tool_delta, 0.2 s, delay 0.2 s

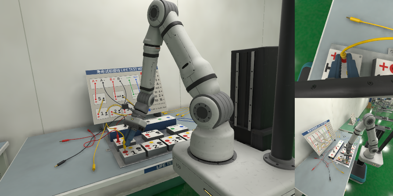R -118 339 732, -45 81 -39, -65 0 76, 11. Base. Camera 421, -1 19 98, 100 7 0

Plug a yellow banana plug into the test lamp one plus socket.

R494500506500500500489 B500500500
